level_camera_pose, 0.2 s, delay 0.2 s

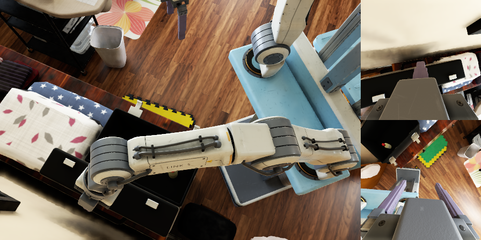R -10 590 502, 0 100 0, -34 0 94, 80. L -209 649 28, -40 88 -25, -83 -24 50, 0. Camera 1104, 0 94 35, 100 0 0
R497648375500600500466500594080 L448662257460588475417476550000

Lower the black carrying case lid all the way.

R494653375501600496462504592043 L447668256460588475417476551000
